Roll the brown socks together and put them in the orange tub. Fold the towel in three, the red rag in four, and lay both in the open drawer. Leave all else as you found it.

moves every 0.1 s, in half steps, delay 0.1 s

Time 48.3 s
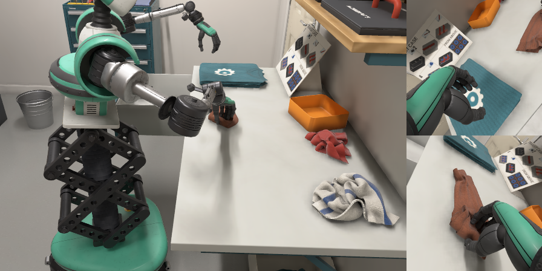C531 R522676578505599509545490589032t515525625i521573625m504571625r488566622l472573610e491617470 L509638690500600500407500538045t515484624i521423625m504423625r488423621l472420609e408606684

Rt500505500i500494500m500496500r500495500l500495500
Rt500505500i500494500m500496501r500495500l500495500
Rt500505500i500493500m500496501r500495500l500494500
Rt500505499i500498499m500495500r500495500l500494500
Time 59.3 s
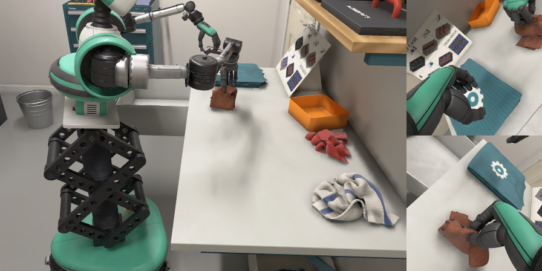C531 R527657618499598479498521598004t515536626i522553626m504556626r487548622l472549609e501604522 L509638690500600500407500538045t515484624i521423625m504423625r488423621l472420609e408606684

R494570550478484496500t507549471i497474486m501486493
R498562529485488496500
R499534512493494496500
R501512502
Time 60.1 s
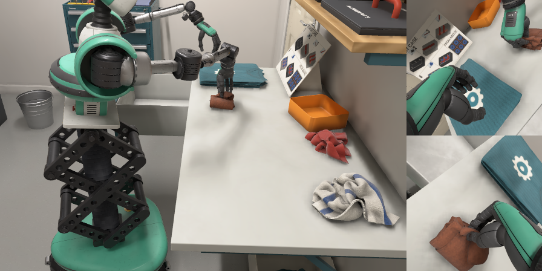C531 R526670627504594466489534593002t515538626i521554626m504555626r487548622l472549609e488608549 L509638690500600500407500538045t515484624i521423625m504423625r488423621l472420609e408606684

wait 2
Rt505543476i498477489m500491495r500503501l499503501
R500498500t501513496i500503501m499512502r499517504l495518503
R500496500t500469502i500536502m500537503r496546503l496541500
R500494500t500449498i500550498m501549500r498550500l500546495
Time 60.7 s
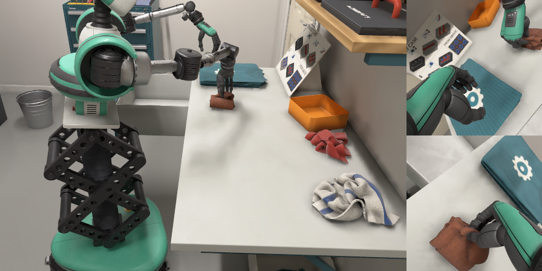C531 R526670627504594466489534593003t515539625i521555627m503557626r487552623l470554610e487608549 L509638690500600500407500538045t515484624i521423625m504423625r488423621l472420609e408606684

R500486500t500444496i499546494m501540497r501536497
R501478498t500469495i500523495m500520496r504515497l504517492
R501474498t500490497r503509497l503508496
R498474499t500499500i500502499l501507496
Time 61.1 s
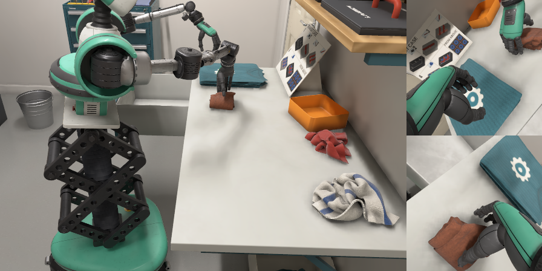C531 R526667627504594466489534593096t515488623i521604625m504606626r486601624l471598606e488606549 L509638690500600500407500538045t515484624i521423625m504423625r488423621l472420609e408606684

R498472499
R499474496502502501500
R501484490510506501500e532494453
R501492482518510501500e544502425
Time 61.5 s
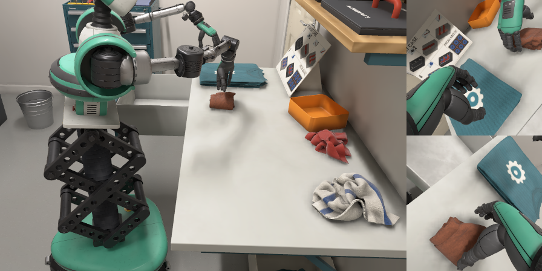C531 R526662626504594467489534593096t515487623i521605624m504607625r488607622l472602603e490604547 L509638690500600500407500538045t515484624i521423625m504423625r488423621l472420609e408606684

R499498475521512500500
R496496476523512500500
R496500476522512502500
R498500479522514502500
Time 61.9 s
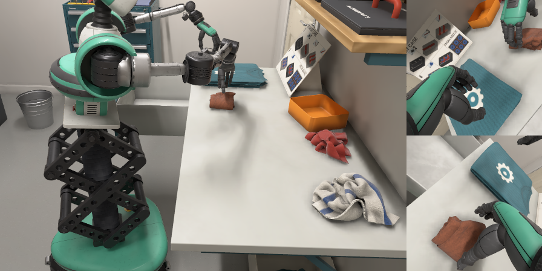C531 R526661623502598480496520598096t515487623i521606624m504607625r488607622l472602603e498605531 L509638690500600500407500538045t515484624i521423625m504423625r488423621l472420609e408606684

R498500477523514500500
R498502479520512502500
R499508483516508503500
R498516491508504500500
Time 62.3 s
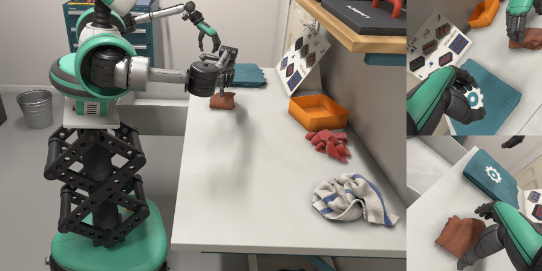C531 R525661620501600494504506600096t515487623i521606624m504607625r488607622l472602603e501609516 L509638690500600500407500538045t515484624i521423625m504423625r488423621l472420609e408606684

R499522496
R498526499
R500528500
R500528500
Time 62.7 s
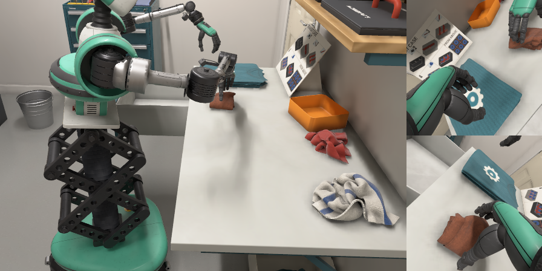C531 R525665618500600500507500600096t515487623i521606624m504607625r488607622l472602603e501612513 L509638690500600500407500538045t515484624i521423625m504423625r488423621l472420609e408606684

R500528500502500501500
R500528500
R500528500e498506501
R500526500
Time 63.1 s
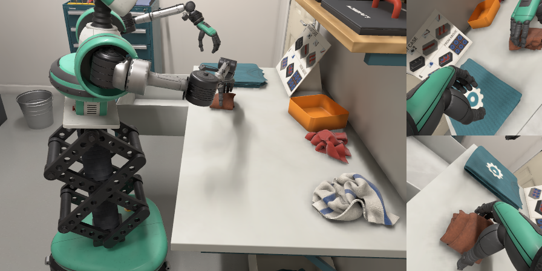C531 R525671618500600500507500600096t515487623i521606624m504607625r488607622l472602603e500615514 L509638690500600500407500538045t515484624i521423625m504423625r488423621l472420609e408606684

R498526499
R498526499
R500516500
Rm500499500
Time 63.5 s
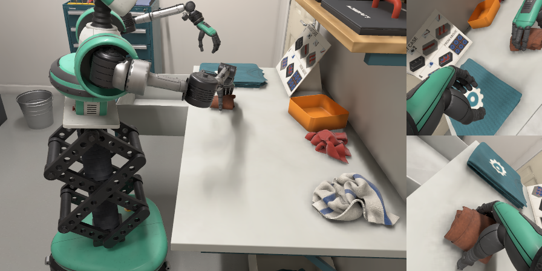C531 R525676618500600500507500600096t515487623i521606624m504607625r488607622l472602603e500617514 L509638690500600500407500538045t515484624i521423625m504423625r488423621l472420609e408606684

R501504498
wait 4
Rm500500501
Rt500504501i500494501m500497500r500498500l500497501
Rt500509501i500487501m500491500r500492500l500493504
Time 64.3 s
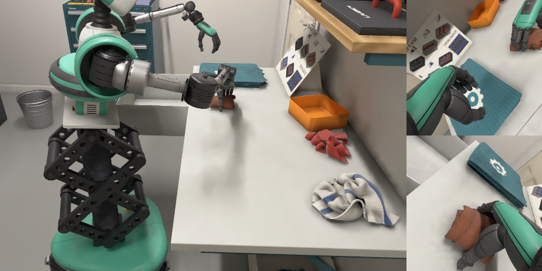C531 R525677618500600501507499600096t515487623i521606624m504606625r488607622l472602603e500617514 L509638690500600500407500538045t515484624i521423625m504423625r488423621l472420609e408606684

Rt500513501i500484501m500487500r500488500l500489505
Rt500514501i500486501m500487501r500488500l500489504
Rt500513500i500486500m500487501r500488500l500490502
Rt500512500i500487500m500487501r500488500l500489501
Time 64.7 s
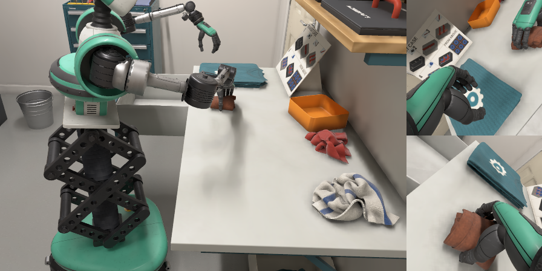C531 R525677618500600501507499600078t515500624i521590625m504596625r488596621l472591608e500617514 L509638690500600500407500538045t515484624i521423625m504423625r488423621l472420609e408606684

Rt500512500i500489500m500488500r500488500l500489500
Rt500512500i500488500m500488500r500488500l500489500
Rt500511500i500488500m500488500r500488500l500489500
Rt500509500i500495500m500488500r500488500l500496500
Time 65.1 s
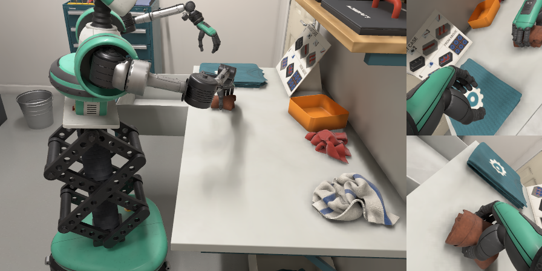C531 R525677618500600501507499600051t515513625i521576625m504582625r488582621l472577610e500617514 L509638690500600500407500538045t515484624i521423625m504423625r488423621l472420609e408606684

Rt500510500i500495500m500489500r500489500l500496500
Rt500505499i500495499m500499500r500494500l500497500
Rt502523494i500484496m500496499r500493500l500495500
Rt504538485i499476492m500491497r500493500l500494500
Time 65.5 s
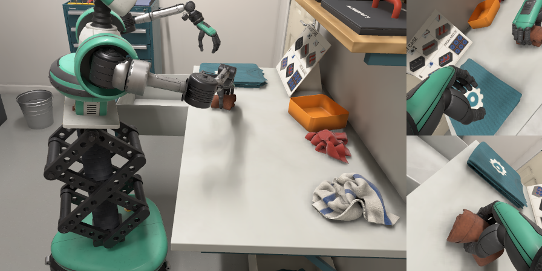C531 R525677618500600501507499600034t515521625i521569626m504570625r488570622l472571610e500617515 L509638690500600500407500538045t515484624i521423625m504423625r488423621l472420609e408606684

Rt504540483i499477492m500489497
Rt503528488r500494500l500495500
Rt503519492i500484495m500495499r500495500l501496500
Rt502513496i501486497m500496500r500494500l501495500
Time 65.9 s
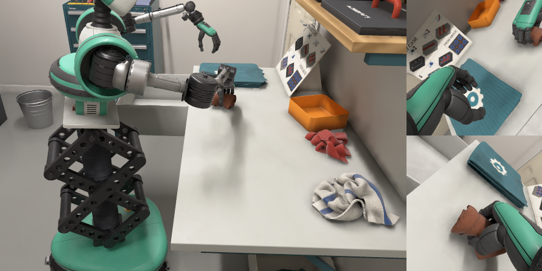C531 R525677618500600501507499600010t515537621i519560624m504565623r488564622l472565610e500617515 L509638690500600500407500538045t515484624i521423625m504423625r488423621l472420609e408606684

Rt501506498i501490498m500497500
Rt500499501i501494499m500499501r500495499l500496500
Rt500498501i500495500r500495499
Rt500496501i500498500m500500501
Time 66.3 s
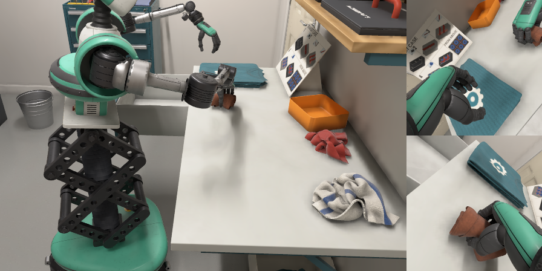C531 R525677618500600501507499600014t515533623i521559625m504564624r487560622l473560610e500617515 L509638690500600500407500538045t515484624i521423625m504423625r488423621l472420609e408606684

Ri500498500l500498499
Rt500501500r500497500
hold
Ri500498500
hold
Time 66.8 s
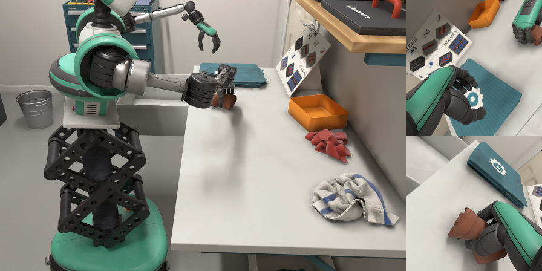C531 R525677618500600501507499600019t516527624i521558626m504564625r487556622l472557609e500617515 L509638690500600500407500538045t515484624i521423625m504423625r488423621l472420609e408606684

hold
R499504498
Ri500498499
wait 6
R501500498
R501478498
R501452498
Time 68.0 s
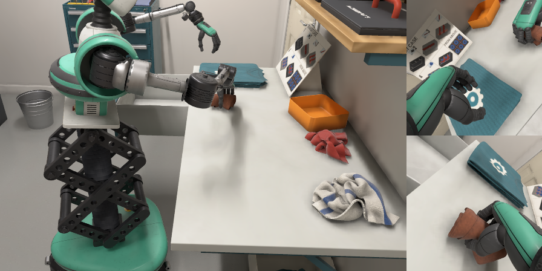C531 R525677618500600500507500600019t516527624i521558626m504564625r487556622l472557609e500617515 L509638690500600500407500538045t515484624i521423625m504423625r488423621l472420609e408606684

R500434500
R500430500
R506434502500508500500
R513438504498518499500e508462502
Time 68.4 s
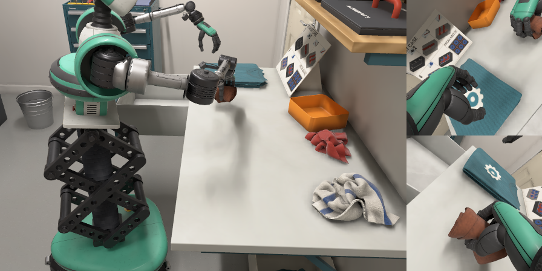C531 R525668618500600500507500600019t516527624i521558626m504564625r487556622l472557609e501612513 L509638690500600500407500538045t515484624i521423625m504423625r488423621l472420609e408606684

R521444506498530499500e507458504
R527446508500542500500e505458506
R531450509500548500500
R533448509500550500500
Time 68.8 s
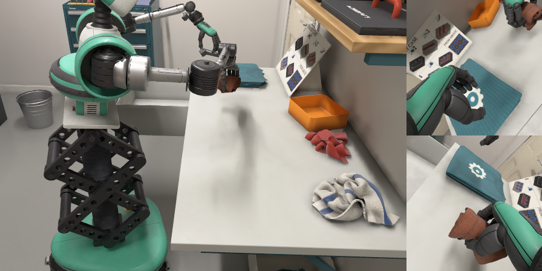C531 R529654619500600500527500596019t515527624i521558626m504564625r487556622l472557609e502605514 L509638690500600500407500538045t515484624i521423625m504423625r488423621l472420609e408606684

R535450510500550500500
R533452509498548499500
R521470506498532499500
R507488504500514500500
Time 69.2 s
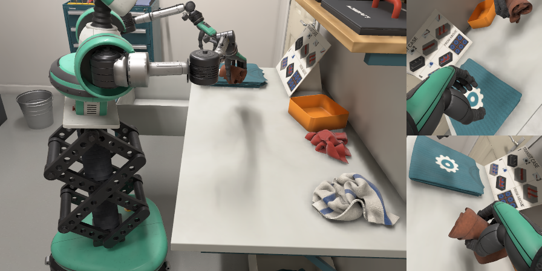C531 R536644621500600500558500581019t515527624i521558626m504564625r487556622l472557609e502598518 L509638690500600500407500538045t515484624i521423625m504423625r488423621l472420609e408606684

R502498501
hold
hold
hold
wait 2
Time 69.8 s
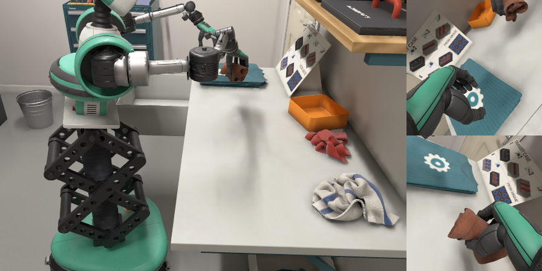C531 R537642622500600500563500578019t515527624i521558626m504564625r487555622l472557609e502597519 L509638690500600500407500538045t515484624i521423625m504423625r488423621l472420609e408606684

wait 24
B501499501
B503499502
B504499503
B505498503
R500500500 B506497504
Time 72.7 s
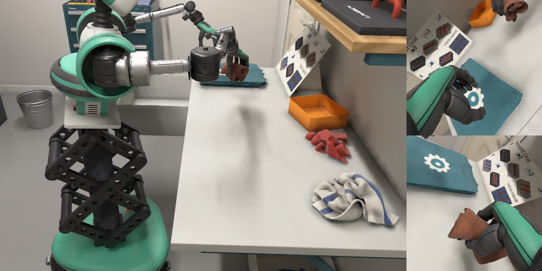C531 R538642622500600500563500578019t515527624i521558626m504564625r487555622l472557609e503597520 L509638690500600500407500537045t515484624i521423625m504423625r488423621l472420609e408606684

B508497506
B509497507
B509496507
B509496506
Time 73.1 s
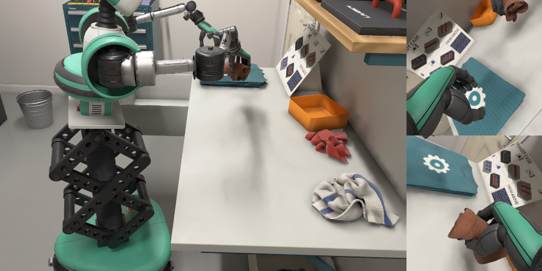C531 R540642624500600500561500579019t515527624i521558626m504564625r487555622l472557609e507597521 L510638692500600500407500536045t515484624i521423625m504423625r488423621l472420609e410606683

B510496507
B510496507
B510496507
B509496506
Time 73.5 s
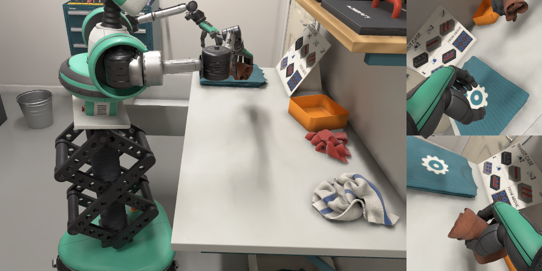C531 R543642626500600500560500580019t515527624i521558626m504564625r487555622l472557609e512597522 L512638694500600500406500534045t515484624i521423625m504423625r488423621l472420609e411606683

B509497506
B507497506
B506498505
B505498503
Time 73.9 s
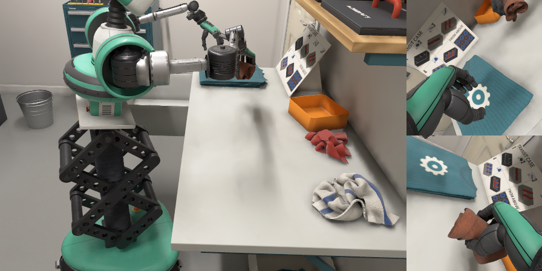C531 R546642628500600500558500581019t515527624i521558626m504564625r487555622l472557609e516597524 L514638695500600500405500532045t515484624i521423625m504423625r488423621l472420609e413606683

B504499502
hold
hold
B501499501
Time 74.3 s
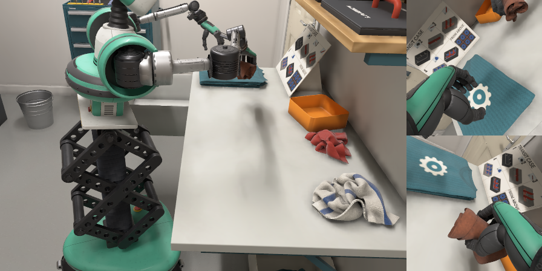C531 R547642629500600500558500582019t515527624i521558626m504564625r487555622l472557609e518597525 L514638696500600500405500531045t515484624i521423625m504423625r488423621l472420609e414606683

B503498502
B505498503
B506498504
B507497505
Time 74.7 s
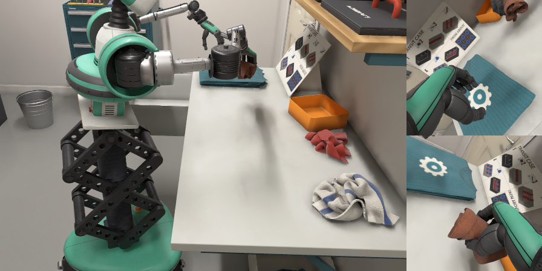C531 R547642630500600500557500582019t515527624i521558626m504564625r487555622l472557609e519597525 L515638696500600500405500531045t515484624i521423625m504423625r488423621l472420609e414606683

B508497506
B509496507
B510496507
B510496507
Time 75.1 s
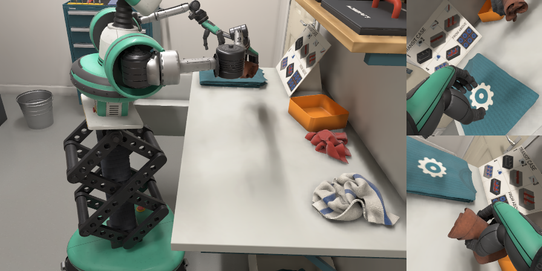C531 R550642632500600500556500583019t515527624i521558626m504564625r487555622l472557609e523597527 L516638698500600500404500529045t515484624i521423625m504423625r488423621l472420609e416606683

B510496507
B510496507
B509496507
B508497506
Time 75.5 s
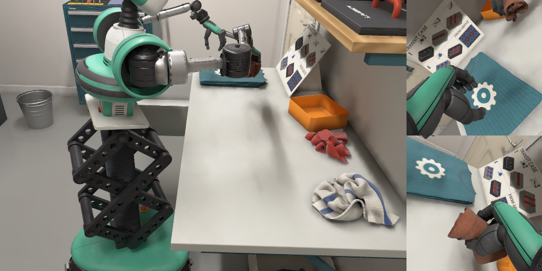C531 R552642634500600500554500584019t515527624i521558626m504564625r487555622l472557609e528597529 L517638699500600500404500527045t515484624i521423625m504423625r488423621l472420609e417606682

B508497506
B507497505
B506498504
B504499502
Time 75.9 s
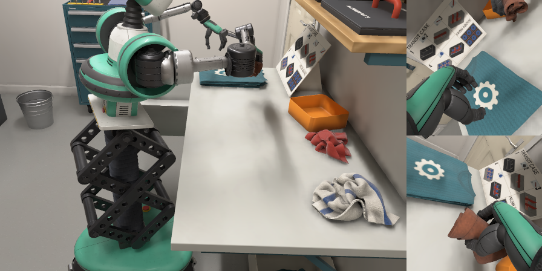C531 R555642637500600500553500585019t515527624i521558626m504564625r487555622l472557609e532597531 L518638701500600500403500526045t515484624i521423625m504423625r488423621l472420609e419606682

hold
B501499501
B502499502
B505498504
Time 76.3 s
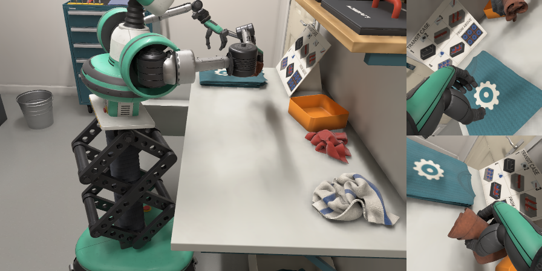C531 R555642637500600500553500585019t515527624i521558626m504564625r487555622l472557609e533597531 L519638702500600500403500525045t515484624i521423625m504423625r488423621l472420609e419606682

B507497505
B507497505
hold
hold
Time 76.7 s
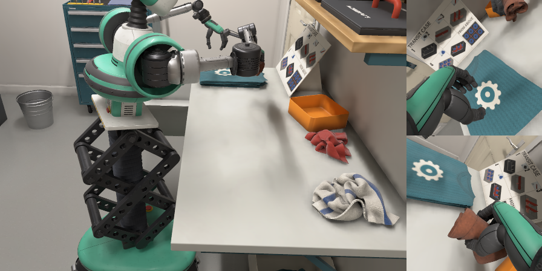C531 R557643639500600500551500586019t515527624i521558626m504564625r487555622l472557609e536597532 L520638703500600500403500524045t515484624i521423625m504423625r488423621l472420609e420606682

hold
hold
hold
hold
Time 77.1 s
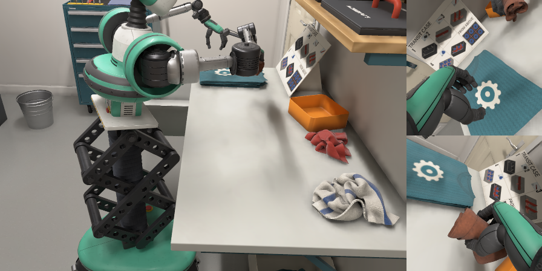C531 R556642639500600500551500586019t515527624i521558626m504564625r487555622l472557609e536597533 L519638703500600500403500524045t515484624i521423625m504423625r488423621l472420609e420606682

R534504474501512498500
R568506447504522495500
R586506431505528494500
R585506433505528494500
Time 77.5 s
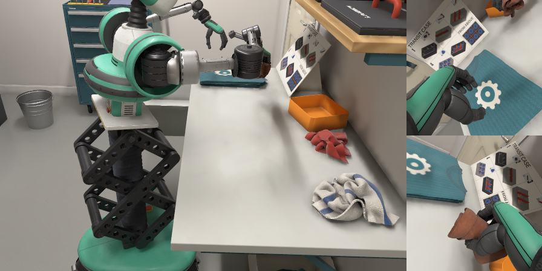C531 R563643634502600501558498582019t515527624i521558626m504564625r487555622l472557609e538597528 L519638703500600500403500524045t515484624i521423625m504423625r488423621l472420609e420606682

R584508435503530493500e509498456
R583510437503530493500e506498457
R583506437505530494500e505500460
R584506435505528494500e503504464
